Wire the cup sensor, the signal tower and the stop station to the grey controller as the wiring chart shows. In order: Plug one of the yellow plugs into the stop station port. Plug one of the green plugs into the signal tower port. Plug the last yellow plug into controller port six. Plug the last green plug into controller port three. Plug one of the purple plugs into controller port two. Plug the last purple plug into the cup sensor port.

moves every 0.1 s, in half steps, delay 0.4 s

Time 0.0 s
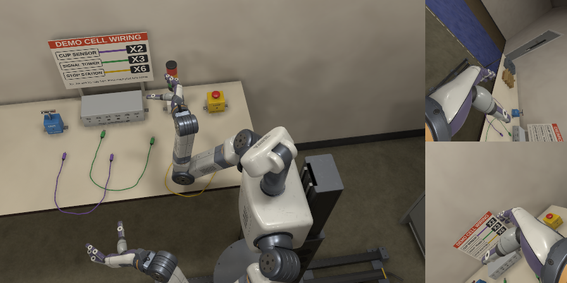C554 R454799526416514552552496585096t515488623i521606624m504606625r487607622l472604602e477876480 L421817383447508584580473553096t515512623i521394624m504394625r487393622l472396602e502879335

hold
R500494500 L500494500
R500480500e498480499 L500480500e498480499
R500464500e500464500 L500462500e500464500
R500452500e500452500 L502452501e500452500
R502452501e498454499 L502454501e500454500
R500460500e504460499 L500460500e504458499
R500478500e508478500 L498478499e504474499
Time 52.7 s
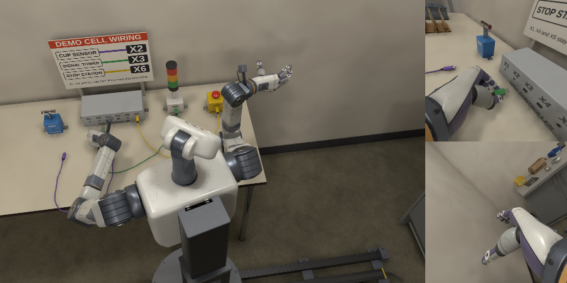C554 R563786542530514594595496470096t515488623i521606624m504606625r487607622l472604602e525864509 L377899549507573568599500489002t516466624i521441626m507456570r490460562l479461556e383872433

L525524514498478501500t503485495i501514495m500500497l500499498
L513514519498486499500t503485495
L504506522m500499498r500499499l500499499
L499502518500498500500l500499499
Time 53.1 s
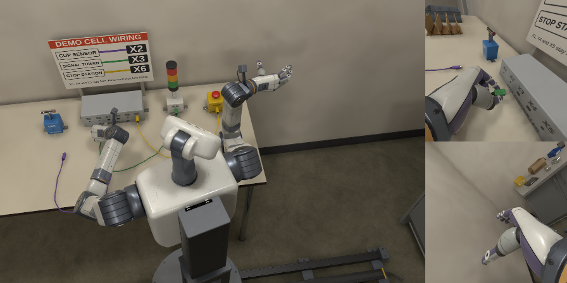C554 R563787542530514594595496470096t515488623i521606624m504606625r487607622l472604602e525864509 L382897551496574567600500507003t516466624i517441625m507456566r490460559l479461553e392874441

hold
Lt501485495r499499499l500499500
L500500500
hold
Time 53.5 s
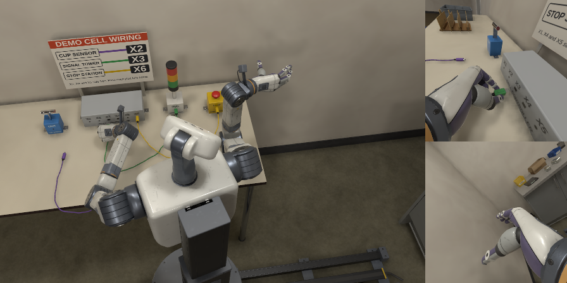C554 R563787542530514594595496470096t515488623i521606624m504606625r487607622l472604602e525864509 L384900554490575565599500515003t517466624i516441625m507455563r490459557l479460551e397873446

hold
hold
L499500510499502502500
L499502518501504502500
L497502522
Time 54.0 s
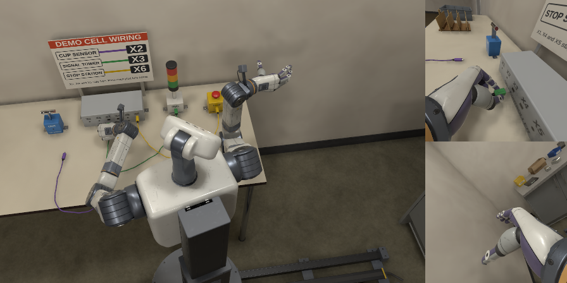C554 R563787542530514594595496470096t515488623i521606624m504606625r487607622l472604602e525864509 L384900555490575565599500515003t517466624i516441625m507455563r490458556l478458551e397873447

L497502518
hold
L499500502
Lt502482494i503518493r500499500
Lt502485495i503515494
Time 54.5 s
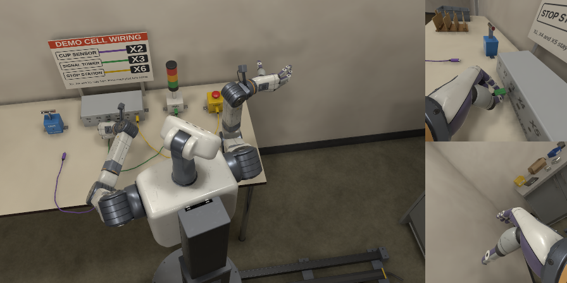C554 R563787542530514594595496470096t515488623i521606624m504606625r487607622l472604602e525864509 L384900559490574566599501513003t517466624i516441625m507455563r490458556l478458551e398871449

Lt502484495i503516494
L500502506t502479492i504521491
L502502515t502475490i504524489
L503500524t503473488i504527487e504486522
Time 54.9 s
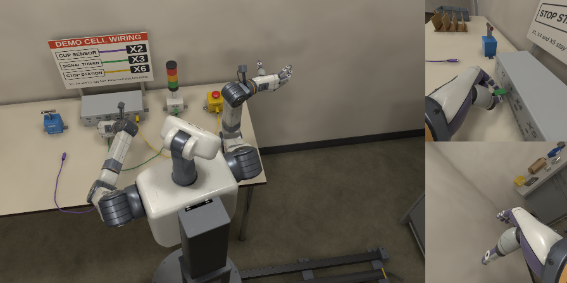C554 R563787542530514594595496470096t515488623i521606624m504606625r487607622l472604602e525864509 L384900559490574566599501513003t517466624i516441625m507455563r490457556l478458551e398871449

L503500524t504470487i505530485
L503500526t505469486i505532484
L502502528
L501502525i507531484
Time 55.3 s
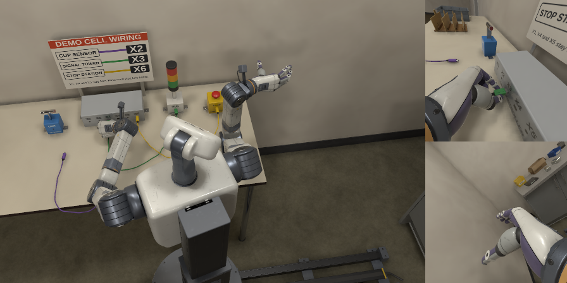C554 R563786542530514594595496470096t515488623i521606624m504606625r487607622l472604602e525864509 L383901560490575566599501514002t516465624i517441625m507455563r490457556l478458551e399870451

Lt504469486i506531484
hold
hold
hold
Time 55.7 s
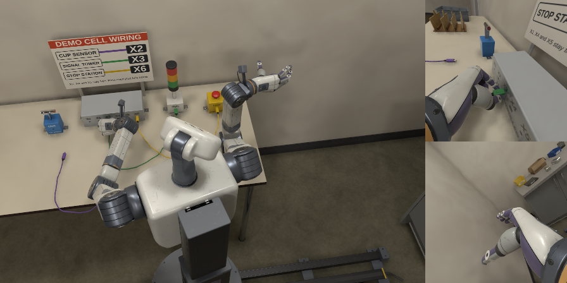C554 R563786541530514594595497470096t515488623i521606624m504606625r487607622l472604602e525864509 L383900562490575566599501514002t514465624i516440625m507455563r490457556l478458551e399869454

L500504513
L500502506
L499502502
L501502498
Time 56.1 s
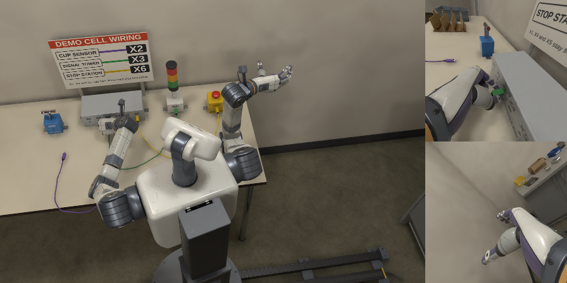C554 R563786541530514594595497470096t515488623i521606624m504606625r487607622l472604602e525864509 L383900563490575566599501514002t512464623i516440625m507455563r490457556l478458551e399869454

L501500498
hold
hold
L499500502t503476490i504525489
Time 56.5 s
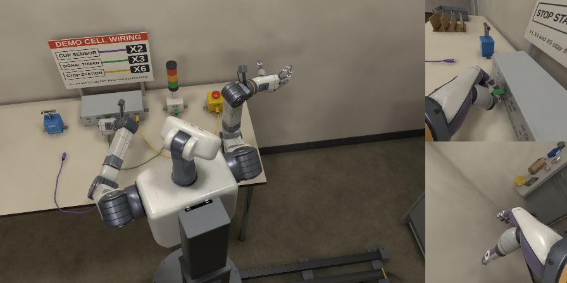C554 R563786542530514594595496470096t515488623i521606624m504606625r487607622l472604602e525864509 L384900562490575566599501514002t514464624i516440625m507455563r490457556l478458551e399870453

L499500504t501492497i501509497
Lt500501500i500499500
L500500500t500503500i499497500
L502498486496500499500t500504500i500495500
L503496468492500500500t501510500i500491499m500501505r500501502l501502502
L507500450488500498500t501508501i500494500m500501504r500502506l501502505
L510506440486500498500i499497500m500502507r500501504l500501504e483514466
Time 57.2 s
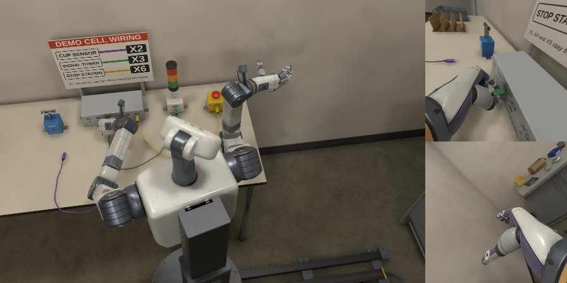C554 R563786542530514594595497470096t515488623i521606624m504606625r487607622l472604602e525864509 L383900562490574566599501513005t514466624i516438626m507455563r490457556l478458551e399870452

L511518434482498497500m499501507l500501503e484516462
L512528433482498497500r500500502l500500502e489518461
L512534433482500497500t500499500m500500502
L506530439484500497500m500499502r500500502l500500502
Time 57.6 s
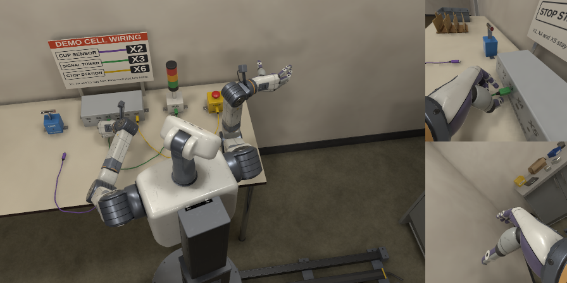C554 R563787542530514594595496470096t515488623i521606624m504606625r487607622l472604602e525864509 L385900555491578561599501513017t515475624i516430625m507456567r490459560l479460554e396872447

L492520452489500497500r500500502
L475512465r500500502l501500502
L462506474498500499500r500500502
L457502477
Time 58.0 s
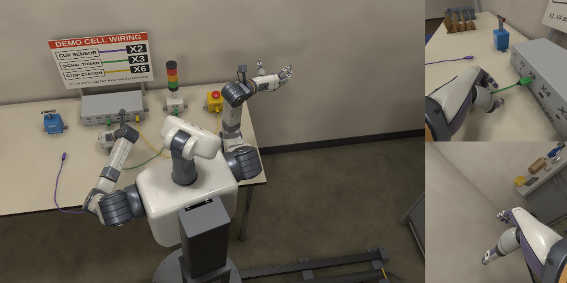C554 R563787542530514594595496470096t515488623i521606624m504606625r487607622l472604602e525864509 L387906541492585552599501514017t515476625i515431625m506457572r490459563l478460557e394876439

L457502475r500501501e472494475
L462502472e471494470
L477502464t499500499
L492500456
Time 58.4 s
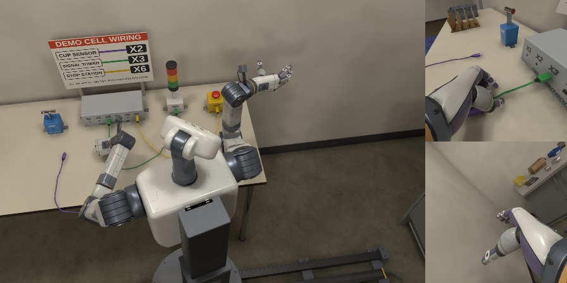C554 R563787542530514594595497470096t515488623i521606624m504606625r487607622l472604602e525864509 L381908533493587548599500514017t515475625i515431625m506456574r490459565l479461559e390877432

L502496452
L507488456
L516468469
L524450484498500499500t499499500e493494502
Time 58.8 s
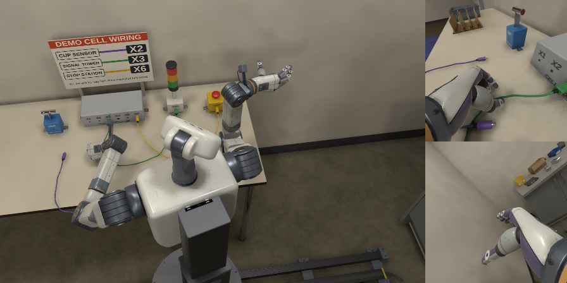C554 R563787542530514594595496470096t515488623i521606624m504606625r487607622l472604602e525864509 L375908527493587548599500514017t516475624i515431625m506456574r490460566l479461559e385877425

L539444497498502499500e498494520
L556448502496506501500t499499500
L570456504496508501500
L571460507496508499500
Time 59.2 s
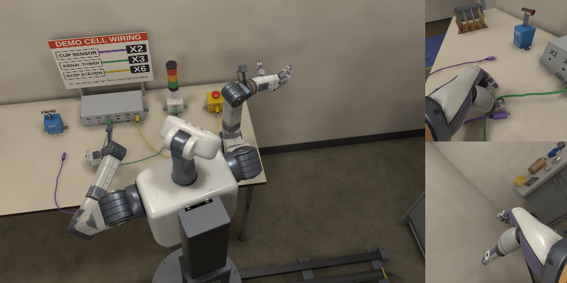C554 R563787542530514594595496470096t515488623i521606624m504606625r487607622l472604602e525864509 L377904519493587548599500514017t515476624i515431625m506456574r490460566l479461559e384877421

L559472505496508499500
L541482504t501500500
L520490502
hold
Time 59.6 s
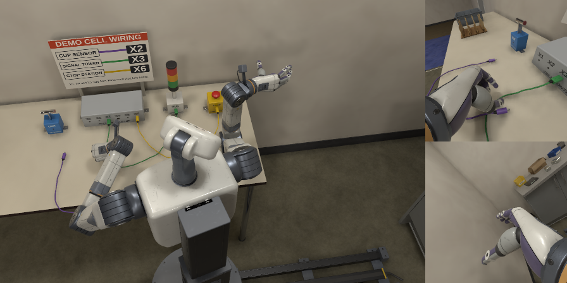C554 R563787542530514594595496470096t515488623i521606624m504606625r487607622l472604602e525864509 L389893519495588546599501510016t514475624i515431625m506456574r490460566l479461559e387877427

hold
hold
Lt500501501i500499501
Lt499509502i499490502
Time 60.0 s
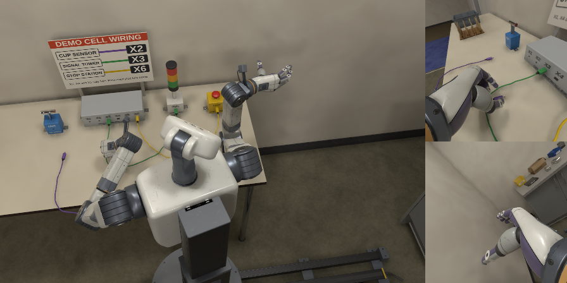C554 R563787542530514594595496470096t515488623i521606624m504606625r487607622l472604602e525864509 L396890519496589545600500508016t515475624i515431625m506456574r490460566l479461559e389877430

Lt500522502i500479501
Lt500531499i500470498
Lt501527497i501477497
Li500486497
Lt500507498i500495498
Li500496499
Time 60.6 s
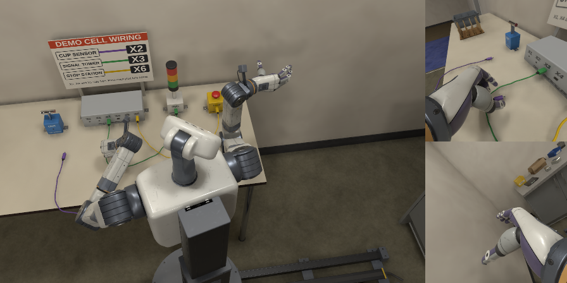C554 R563787542530514594595496470096t515488623i521606624m504606625r487607622l472604602e525864509 L396890519496589545600500507040t515490626i515414627m506456574r490460566l479461559e389877430

hold
hold
L504522499500506500500t500494501i500503501e495500488
L511542497500510500500t500484500i500515501e494504477
